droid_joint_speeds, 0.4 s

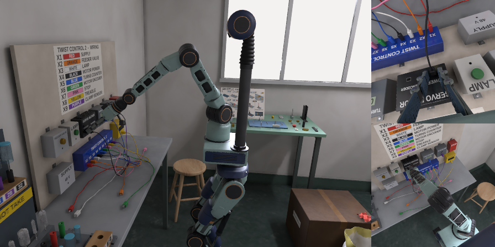R joints -44 29 -34 108 9 -1 12, 686 134 272, 76 0 -65, 1 100 1, 27. Torso joints 381. Base. Camera 44 1430 744, 11 -95 -30, -99 -12 2

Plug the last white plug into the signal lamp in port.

[-0.22, -0.22, -0.18, 0.19, -0.03, 0.03, -0.04, 0.81, 0.000, 0.000, 0.000, 0.000]
